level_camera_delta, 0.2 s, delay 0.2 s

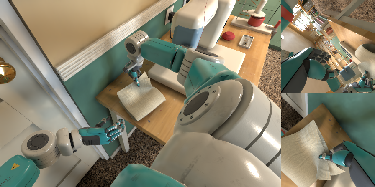R -7 414 370, 40 83 -38, -60 55 58, 0, tips 16 27 83, 11 35 83, 3 29 83, -8 29 81, -18 30 72. L -71 354 176, 44 26 86, -89 0 45, 30, tips 10 -11 82, 14 -51 83, 3 -51 83, -8 -51 80, -18 -53 72. Head -55 52. Camera 1253, 0 79 61, 100 0 0

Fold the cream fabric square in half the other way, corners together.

R494528504493500493500t496520492i502489495m501496497r500499500l500500500 L500500500500500500501t500500500i500500501r500501501l500500500 E500499
